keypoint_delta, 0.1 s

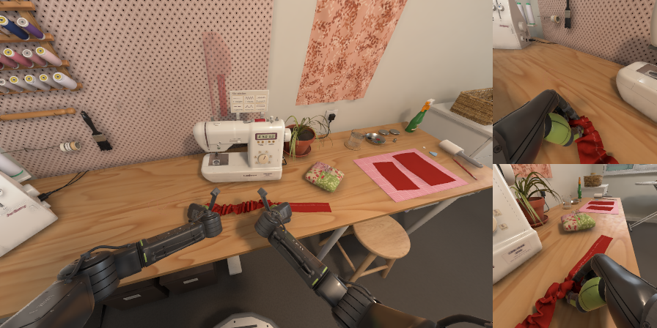R 124 677 444, -20 79 58, 95 1 31, 5, tips 15 31 124, 16 58 126, 7 43 74, -10 40 66, -21 39 60. L -178 676 439, 16 79 59, 97 0 -26, 1, tips 15 -34 124, 16 -56 126, 6 -44 74, -10 -40 66, -21 -39 60. Base. Head -6 43. Camera 1432, 0 68 73, 100 0 0

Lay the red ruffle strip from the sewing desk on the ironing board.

R497501500504500501495500498t500502500i501494500m500500499r500499500l500500500 L503500501495500501504500498t500495500i501506499m500500500l500500500 B500500500 E499500
